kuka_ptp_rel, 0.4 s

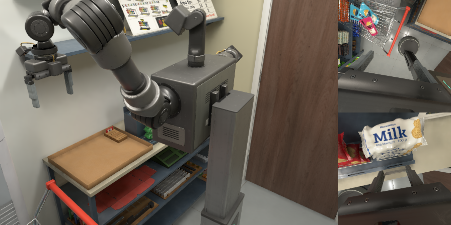R joints 75 80 -126 67 -21 6 -87, 396 -767 947, 33 -16 -93, -9 -99 13, 59. L joints 11 142 14 118 -81 57 125, 296 447 1475, 0 0 -100, 0 -100 0, 110. Torso joints 929. Base. Camera -436 921 1822, 49 -75 -45, -83 -55 0

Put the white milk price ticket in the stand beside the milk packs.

R: PTP_REL {A1 -6.70, A2 -3.62, A3 -0.38, A4 -6.05, A5 6.21, A6 3.32, A7 3.03}
R: GRIP(36.0)
L: PTP_REL {A1 -0.07, A2 0.05, A3 0.11, A4 0.02, A5 0.06, A6 0.03, A7 0.14}
